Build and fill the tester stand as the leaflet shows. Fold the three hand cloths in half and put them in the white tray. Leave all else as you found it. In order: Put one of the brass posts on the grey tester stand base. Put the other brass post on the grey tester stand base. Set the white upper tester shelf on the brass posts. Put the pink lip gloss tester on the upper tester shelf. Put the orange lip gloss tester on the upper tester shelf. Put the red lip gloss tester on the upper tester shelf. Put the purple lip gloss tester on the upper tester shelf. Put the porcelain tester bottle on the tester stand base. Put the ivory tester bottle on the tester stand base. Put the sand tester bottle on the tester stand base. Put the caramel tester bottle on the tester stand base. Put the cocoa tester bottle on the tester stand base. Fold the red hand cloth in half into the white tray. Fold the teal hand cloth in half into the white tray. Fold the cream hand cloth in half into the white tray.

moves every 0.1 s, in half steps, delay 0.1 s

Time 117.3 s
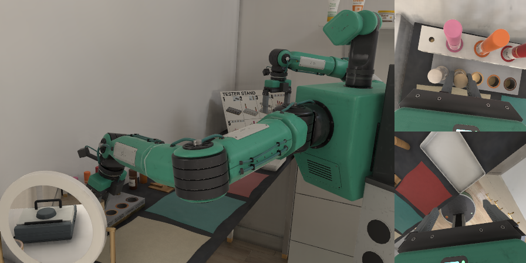C516 R583582628501600499582500557110e670540658 L430631493469594515544500590029e503566412

hold
L502498498
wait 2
L502498498500500500510
L502498498500500500507
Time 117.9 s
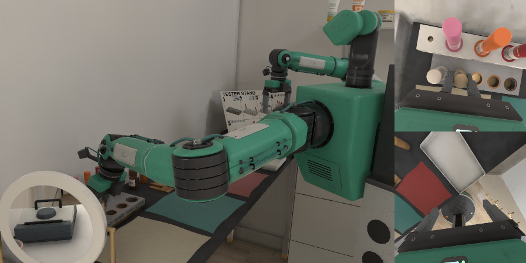C516 R583582628501600499582500557110e670540658 L430632493469594515544500590030e503566412

hold
L502496500
hold
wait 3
L504484499
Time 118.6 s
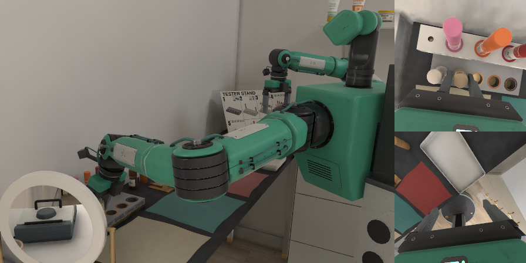C516 R583582628501600499582500557110e670540658 L430632493469594515544500590036e503566412

L506470499
L507452497
L510442499e502510500
L517446519e493506505
